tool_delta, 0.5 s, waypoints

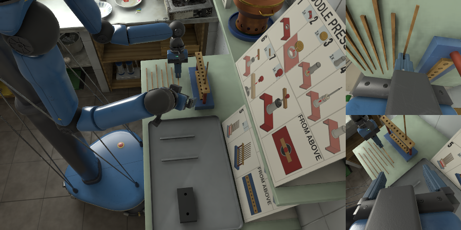R 16 741 580, 32 70 63, 89 -1 -45, 94. L 7 942 875, 2 94 -33, 100 -1 3, 4. Base. Camera 978, -2 83 56, 100 2 0

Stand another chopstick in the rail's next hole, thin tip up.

R500500500 L463498453497535560496 B500500500
